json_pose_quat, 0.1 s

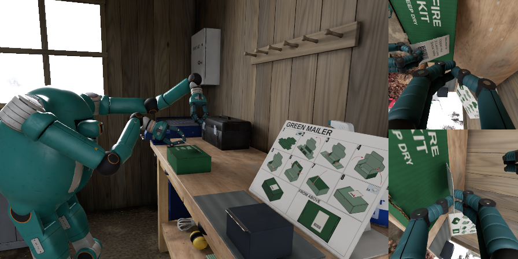R 533 136 135, 91 5 -41, 40 15 91, 0, tips 0 -6 145, 12 6 146, -12 6 146. L 617 214 218, 15 -42 -89, 94 34 0, 0, tips 0 4 144, 12 -4 146, -12 -3 146. Base. Camera 648 -1035 375, -5 99 -16, 100 5 1
{"right": {"position": [0.533, 0.136, 0.135], "rotation": [0.398, 0.538, 0.644, 0.370], "gripper": 0.000, "thumb": [0.000, -0.006, 0.145], "index": [0.012, 0.006, 0.146], "middle": [-0.012, 0.006, 0.146]}, "left": {"position": [0.617, 0.214, 0.218], "rotation": [0.188, 0.558, 0.797, -0.134], "gripper": 0.000, "thumb": [0.000, 0.004, 0.144], "index": [0.012, -0.004, 0.146], "middle": [-0.012, -0.003, 0.146]}, "base": [0.000, 0.000, 0.000]}

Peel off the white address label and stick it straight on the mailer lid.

{"right": {"position": [0.527, 0.133, 0.121], "thumb": [0.000, 0.008, 0.137], "index": [0.012, -0.004, 0.141], "middle": [-0.012, -0.006, 0.140]}, "left": {"position": [0.614, 0.184, 0.203], "rotation": [0.186, 0.562, 0.795, -0.131], "index": [0.012, -0.003, 0.145]}}
